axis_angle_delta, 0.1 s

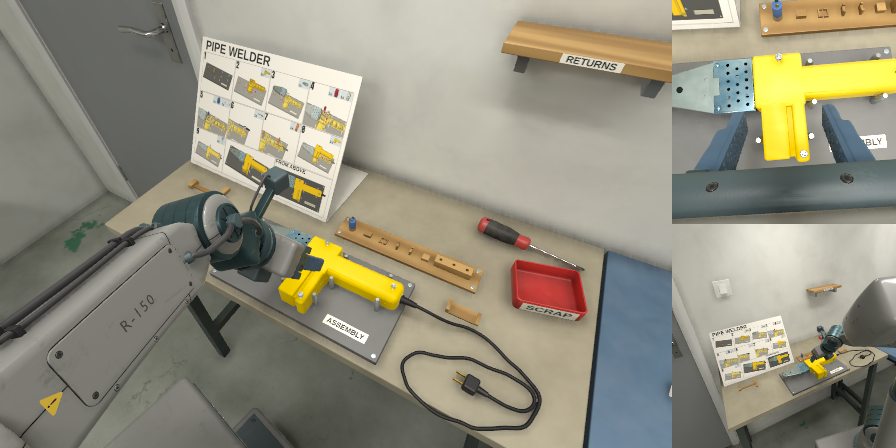R 400 97 110, 57 7 -82, 19 -98 5, 66. Camera 192 -193 567, 49 46 -74, 67 -74 -3

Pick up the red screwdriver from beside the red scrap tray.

position: 0.4 0.0 0.3; rotation: -0.44 0.07 -0.89 1.1
